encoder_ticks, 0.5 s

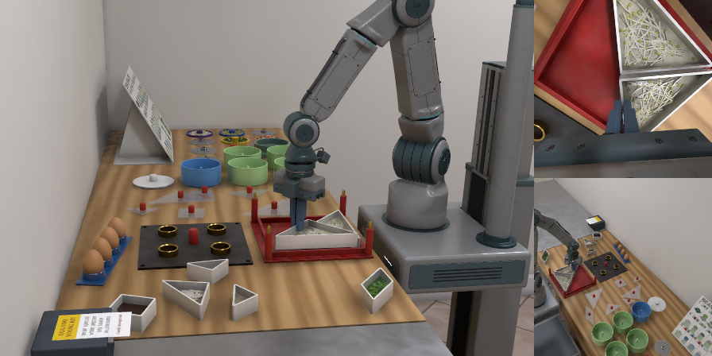R joints -45 12 -35 138 12 33 136, 372 69 56, 0 0 -100, -71 71 0, 3. Torso joints 458. Base. Camera 672 1470 609, -15 -94 -30, -99 15 2
1535,2182,1651,3621,2186,2418,3590,3,458,0,0,2048

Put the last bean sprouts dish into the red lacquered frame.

1550,2201,1666,3630,2218,2396,3561,0,458,0,0,2048
